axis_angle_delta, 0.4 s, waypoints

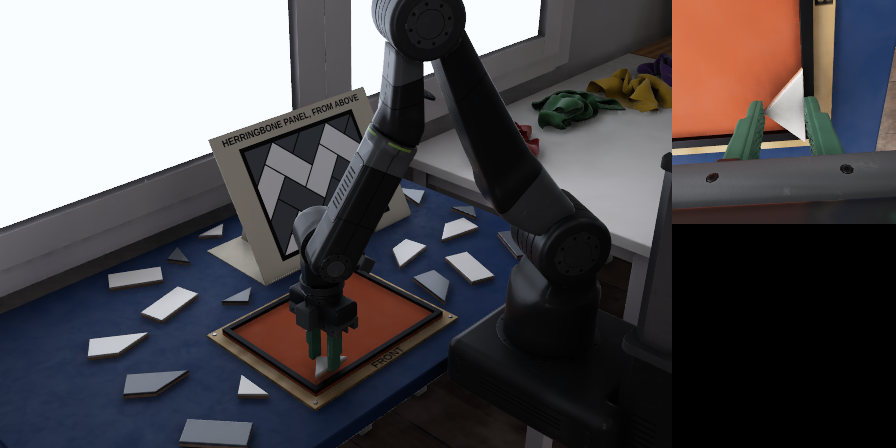R 299 279 46, 0 0 -100, -100 0 0, 34. Base. Camera -539 1053 903, 63 -61 -47, -70 -72 -1

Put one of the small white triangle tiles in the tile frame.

position: 0.2 -0.1 -0.3; rotation: -0.09 0.63 0.77 0.1; gripper: 2.9
base: 0.0 0.0 0.0
